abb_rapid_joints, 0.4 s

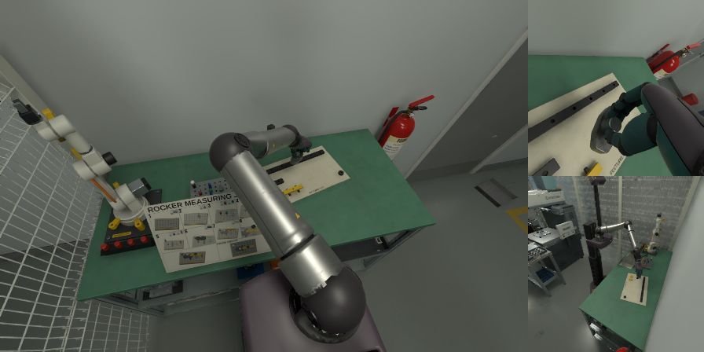R joints -25 75 -55 80 52 23 18, 673 -150 172, 0 -3 -100, 63 -78 2, 16, tips 15 32 124, 24 62 125, 6 64 125, -10 43 56, -22 41 51. Torso joints 909. Base. Head -11 53. Camera 17 140 926, 59 -12 -80, -20 -98 0
MoveAbsJ [-24.8,75.1,-54.8,79.6,51.9,22.6,18.3], vmax, fine, tool0;
g_MoveTo 15.9;
Set_thumb [14.8,32.1,123.8];
Set_index [23.9,62.1,125.1];
Set_middle [6.3,63.9,125.3];
Set_ring [-9.9,42.9,55.9];
Set_little [-21.7,41.4,50.6];
Set_torso [908.7];
Set_base [0.0,0.0,0.0];
Set_head [-11.5,52.7];

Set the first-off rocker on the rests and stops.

MoveAbsJ [-17.5,61.7,-33.2,86.9,49.0,6.6,-8.4], vmax, fine, tool0;
g_MoveTo 0.9;
Set_thumb [17.3,53.2,116.3];
Set_index [22.1,52.6,122.0];
Set_middle [5.8,52.5,120.3];
Set_ring [-10.0,43.2,55.8];
Set_little [-21.0,40.6,51.3];
Set_base [0.0,-0.1,0.0];
